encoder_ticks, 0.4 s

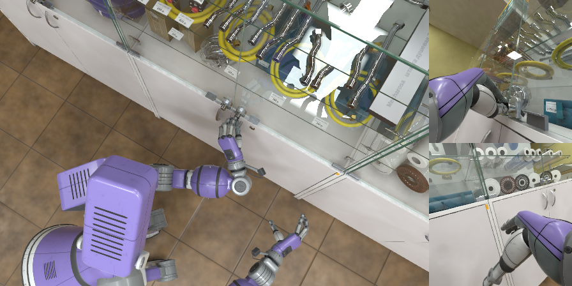R joints 60 28 -40 86 -130 16 -142, 630 -32 258, 26 78 -58, 95 -9 30, 96, tips 15 -12 123, 21 106 124, 4 106 125, -12 106 121. L joints 56 8 -23 83 84 108 -64, 528 338 385, 39 89 -21, 53 -41 -74, 0, tips 15 -41 124, 21 -56 125, 5 -55 125, -13 -49 121. Torso joints 277. Camera 360 -31 1678, 6 23 -97, 97 -25 0
2735,2364,1591,3022,567,2229,437,96,15,-12,123,21,106,124,4,106,125,-12,106,121,2685,2134,1792,2991,3009,3278,1323,0,15,-41,124,21,-56,125,5,-55,125,-13,-49,121,277

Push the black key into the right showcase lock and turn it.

2737,2364,1589,3019,569,2227,436,96,15,-12,123,21,106,124,4,107,125,-12,106,121,2667,2178,1749,2951,2946,3243,1218,0,18,-55,119,20,-45,121,5,-48,122,-13,-50,121,277
